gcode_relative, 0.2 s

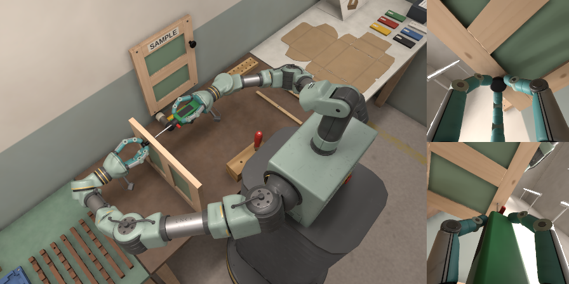R 522 91 269, 7 100 0, 5 0 100, 42, tips 0 -28 145, 28 12 145, -24 16 145. L 531 267 267, -8 -100 -1, 20 -1 -98, 24, tips 0 20 145, 16 -10 145, -18 -10 145. Base. Camera -81 518 1233, 38 -38 -84, -74 -68 -3

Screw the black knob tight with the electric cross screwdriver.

T1 G91 G1 X0.0 Y0.0 Z0.0 A0.0 B0.0 C0.0 S27.3
T2 G91 G1 X0.0 Y0.0 Z0.0 A0.0 B0.0 C0.0 S9.9
